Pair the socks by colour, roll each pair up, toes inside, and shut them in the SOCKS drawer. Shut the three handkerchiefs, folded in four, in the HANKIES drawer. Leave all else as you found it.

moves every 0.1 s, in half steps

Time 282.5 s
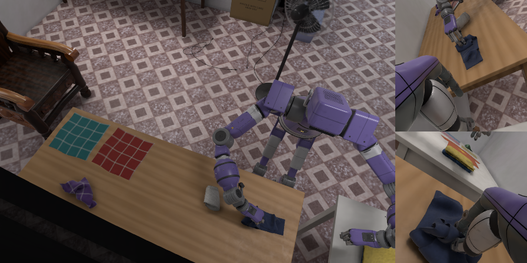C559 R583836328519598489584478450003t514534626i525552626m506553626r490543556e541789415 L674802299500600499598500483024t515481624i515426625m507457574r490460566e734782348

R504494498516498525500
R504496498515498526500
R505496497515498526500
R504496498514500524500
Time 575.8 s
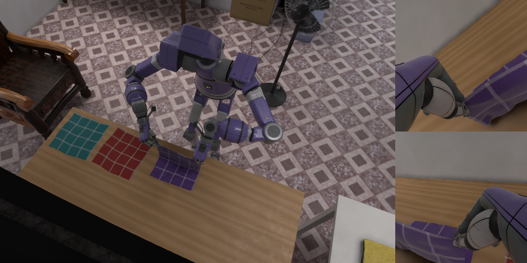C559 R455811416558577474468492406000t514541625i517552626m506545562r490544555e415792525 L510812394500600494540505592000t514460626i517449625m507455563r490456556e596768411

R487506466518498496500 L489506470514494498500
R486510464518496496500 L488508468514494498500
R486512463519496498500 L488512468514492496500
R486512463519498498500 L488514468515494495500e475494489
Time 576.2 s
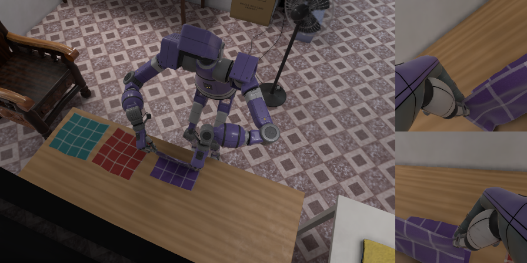C559 R452813409561578486470506405000t514541625i517552626m506545562r490544555e415792513 L508814387503600505535494593000t514460626i517449625m507455563r490456556e592767409

R486516463520500496500 L488516468517496494500e475492489
R486522463519500494500 L488518468517498494500
R486526463517500494500 L488524468517500494500
R486528464517500494500 L488528468519500494500
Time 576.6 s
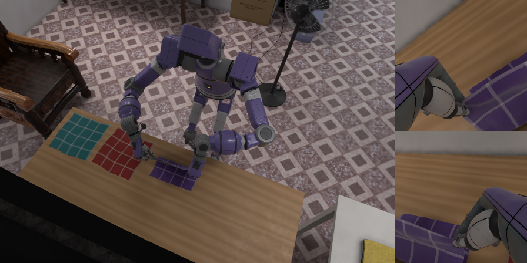C559 R449818401564576498472521407000t514541625i517552626m506545562r490544555e417792500 L505819381507598519534479592000t514460626i517449625m507455563r490456556e586767407

R487530466518500496500 L489528470519500494500
R488530468518500496500 L490528472517500494500
R489532470518500496500 L490530472516500493500
R490532472517502494500 L490532474516500493500
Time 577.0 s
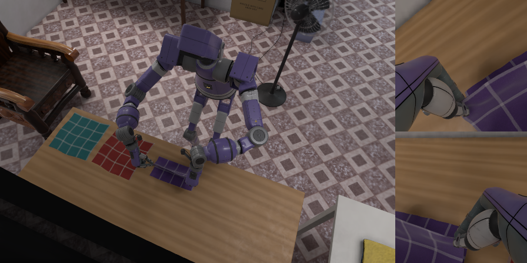C559 R447825395567573509473535410000t513541625i517552626m506545562r490544555e421791489 L503825375513594533532465588000t514460626i517449625m507455563r490456556e578768406

R490536474517502494500 L489534476515500495500
R491538475518500496500 L491534480515500495500
R492538477516500497500 L494536481515500493500
R494538481514500496500 L494538483513500494500
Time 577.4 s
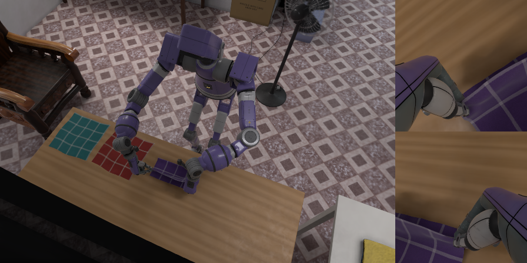C559 R445833390570569518475548416000t513541625i517551626m506545562r490544555e426788478 L501833371517588544530453583000t513460626i517449625m507455563r490456556e568770405

R494536487512500497500 L494536487511500495500
R495534489510500498500 L496534491509500496500
R496526491506500499500 L498526495507500497500
R498520495504500500500 L498518496505500498500
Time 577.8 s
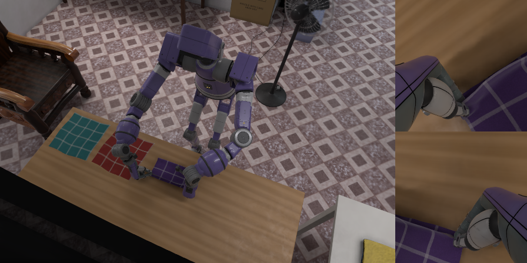C559 R444839388572566522476554419000t513541625i517551626m506545562r490544555e431786470 L501839369519584551529446579000t513460625i517449625m507455563r490456556e561773406

R499510498 L500508496
R502504499503502501500
R500500500 L500500500
hold
hold
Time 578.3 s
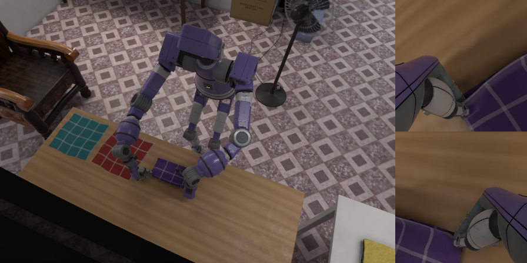C559 R444840388572566523475555420000t513541625i517551626m506545562r490544555e432785469 L501840369519584551529446579000t513460625i517449625m507455563r490456556e559773406

hold
hold
R501498502 L501498502
Rt503510496i502491497m500499503r500499503 Lt502489496i501509496m500501503r500501502
R502498504t502499498i500502499m500498507r500499505 L501498502t502500498i500498499m500502507r500501505
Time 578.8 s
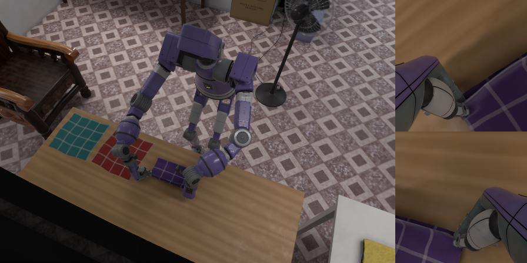C559 R444840388572566523475555420000t514540625i517551626m506544564r490543557e432786469 L501840369519584551529446579000t513460625i517449625m507456564r490457557e560773406

R502498504t501492499i498510500m500500508r500497508 L502496504t502508499i499489500m500501506r500503507
R500498504t502491499i498511499m500499508r500499506 L502496504t502508499i499488500m500501508r500501506
R502496504t501492500i498510500m500500505r500499505 L502498504t501508500i499489500m500500506r500501505
Rt500496500i499504500r500499503 L502498504t500503500i499496500m500500503r500501504
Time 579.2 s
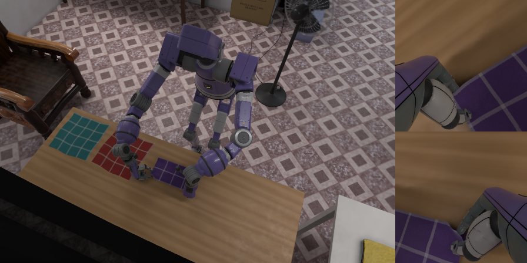C559 R444839389572566523475555420007t515531624i515563625m507543574r490541565e431786470 L501839370519584551529446579006t515469624i516437625m507457574r490459565e561773406

R501498502 Li499500500m500499501r500501502
Ri500499500 L501498502i500501500
hold
Rt500501500
hold
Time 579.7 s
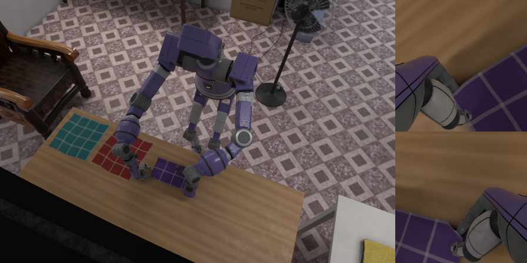C559 R444839389572566523475555420007t515531624i515562625m507544574r490540566e431786471 L501839370519584551529446579007t515469624i516438625m507456574r490460566e561773406

R498500501 L501500497
R491498500496498502500 L504500489497500503500
R482498499492498501500 L510498483494498507500
R474496501488500503500 L516496477491496510500
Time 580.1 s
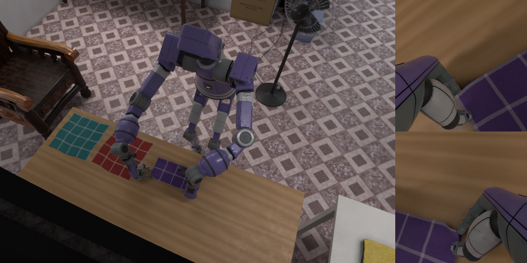C559 R442839389571567521475552418006t515532624i515562625m507544574r490540566e430786471 L503839368516586548530449581007t515469624i516438625m507456574r490460566e563773406

R471492504485498507500 L520494476490498513500e542494496
R473486508482494514500 L525488482487502515500e554494498
R477482512480492520500 L527482488484506514500
R483474510478490521500 L525474491482506514500
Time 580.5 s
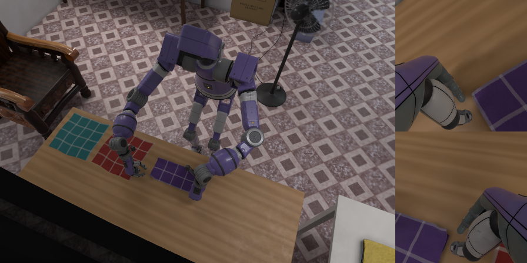C559 R436836391562578514474536411006t515532624i515562625m507544574r490540566e426788478 L508836363508592539536461585007t515469624i516438625m507456574r490460566e574772406

R485474511481490522500 L524472494482508514500
R490470511480490520500 L521470497484512514500
R491470515480488520500 L522472499486514513500
R496468521480486520500 L522470505486514513500
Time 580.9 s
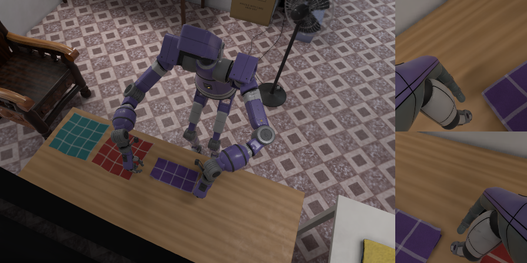C559 R433829393547588506478518404006t515532624i515562625m507544574r490540566e420789487 L512829363501596527547476585007t515469624i516438625m507456574r490460566e587771408

R501468526480488520500e473494547 L525470511486516513500
R503466531480488520500 L525468517484516514500
R507466536480488520500 L525466522484516514500
R511468535482488519500 L524468524487516510500
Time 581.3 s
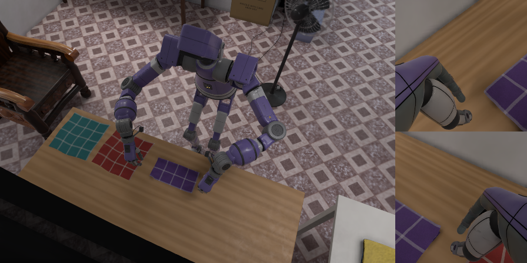C559 R434822400533594496485500401006t515532624i515562625m507544574r490540566e415788498 L517822366494599515559492580007t515469624i516438625m507456574r490460566e600768413

R512470532485488515500 L521470523489514509500
R510476526490492511500 L516478521491510509500
R509482520491494509500 L512484517494506507500
R507492510 L506492508497504503500
